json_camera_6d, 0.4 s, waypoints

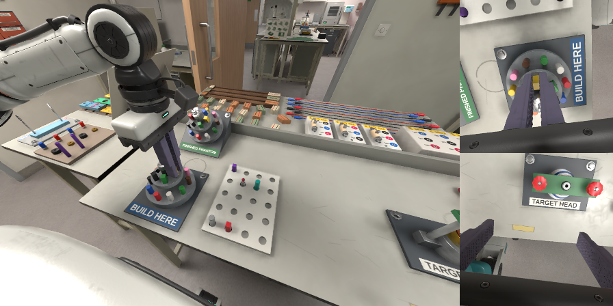R 399 98 157, 0 73 68, 93 25 -27, 128. L -135 39 374, 0 73 68, -32 64 -69, 10. Base. Head 21 43. Camera 382, 0 -73 -68
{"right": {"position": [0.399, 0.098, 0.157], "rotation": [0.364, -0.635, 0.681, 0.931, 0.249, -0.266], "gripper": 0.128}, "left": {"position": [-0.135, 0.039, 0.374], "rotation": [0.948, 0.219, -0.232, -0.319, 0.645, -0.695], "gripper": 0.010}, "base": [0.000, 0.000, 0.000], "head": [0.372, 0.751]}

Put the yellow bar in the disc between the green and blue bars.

{"right": {"position": [0.399, 0.098, 0.158], "rotation": [0.364, -0.635, 0.681, 0.931, 0.249, -0.266], "gripper": 0.128}, "left": {"position": [-0.135, 0.046, 0.380], "rotation": [0.948, 0.219, -0.232, -0.319, 0.647, -0.693], "gripper": 0.000}, "base": [0.000, 0.000, 0.000], "head": [0.373, 0.751]}
